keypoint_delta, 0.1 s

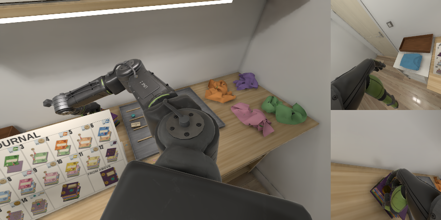R -375 560 506, -2 100 1, 16 -1 99, 10, tips 10 30 105, 19 66 107, 6 45 63, -10 42 56, -22 42 51. L -515 100 -174, 0 100 0, 97 0 -26, 96, tips 15 12 123, 21 -106 124, 4 -106 125, -13 -107 122, -28 -104 102. Base. Head -75 45. Camera 623, 0 70 71, 100 0 0

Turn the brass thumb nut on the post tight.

R504511498504500508502500488t509518492i502479490m500500500r500500500l500500500 L500500501499500499499500499 B500500500
